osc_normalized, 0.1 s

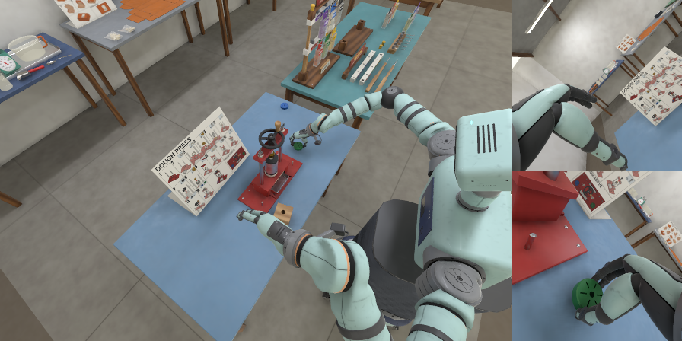R 619 -326 40, 0 0 -100, 100 6 0, 43, tips 13 10 104, 18 65 106, 3 65 105. L 546 312 500, 40 -9 -91, -89 19 -41, 81, tips 13 10 103, 18 -89 104, 3 -89 105. Base. Camera 459 478 1019, 26 -49 -83, -92 -40 -5

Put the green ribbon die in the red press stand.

[-0.014, 0.107, 0.071, 0.000, 0.000, 0.000, 0.29, 0.000, 0.000, 0.000, 0.000, 0.000, 0.000, 0.000, 0.000, 0.000, 0.000, 0.000, 0.000, 0.000, 0.000, 0.000, -1.00, 0.000, 0.000, 0.000, 0.000, 0.000, 0.000, 0.000, 0.000, 0.000, 0.000, 0.000, 0.000]
